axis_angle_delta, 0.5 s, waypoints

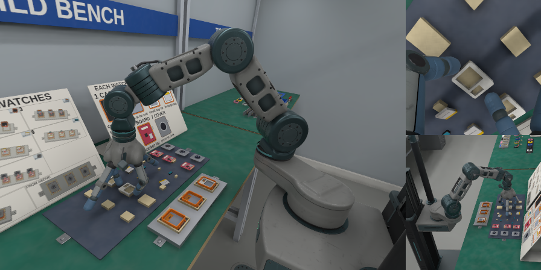R 559 156 829, 0 0 -100, 100 -4 0, 52, tips 0 -35 157, 124 0 138, 0 35 158, -124 0 138. Base. Camera 160 519 1253, 38 -82 -42, -88 -46 9

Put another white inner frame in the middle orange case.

position: 0.0 0.0 -0.6; rotation: 0.53 -0.78 0.33 0.1; gripper: 5.1; thumb: 0.0 0.0 0.0; index: 0.0 0.0 0.0; middle: 0.0 0.0 0.0; ring: 0.0 0.0 0.1
